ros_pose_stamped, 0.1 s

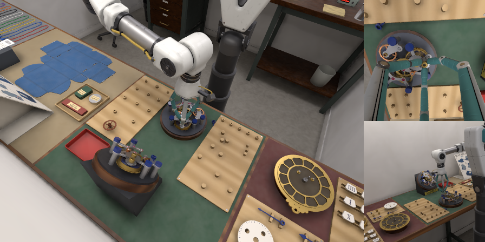R 398 -14 956, 0 -2 -100, 81 -58 2, 14, tips 0 -12 198, 12 7 199, -12 7 199. Camera 827 175 1547, -56 -25 -79, -50 86 8
pose: {position: {x: 0.3983, y: -0.0137, z: 0.9558}, orientation: {x: 0.890, y: 0.456, z: -0.005, w: 0.011}}
gripper: {position: 0.0138}
thumb: {thumb_x: 0.0000, thumb_y: -0.0122, thumb_z: 0.1984}
index: {index_x: 0.0120, index_y: 0.0066, index_z: 0.1991}
middle: {middle_x: -0.0122, middle_y: 0.0071, middle_z: 0.1992}

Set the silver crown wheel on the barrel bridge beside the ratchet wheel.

pose: {position: {x: 0.4108, y: -0.0065, z: 0.9499}, orientation: {x: 0.894, y: 0.449, z: 0.004, w: 0.003}}
gripper: {position: 0.0000}
thumb: {thumb_x: 0.0000, thumb_y: -0.0055, thumb_z: 0.1961}
index: {index_x: 0.0016, index_y: 0.0003, index_z: 0.1953}
middle: {middle_x: -0.0011, middle_y: 0.0011, middle_z: 0.1953}
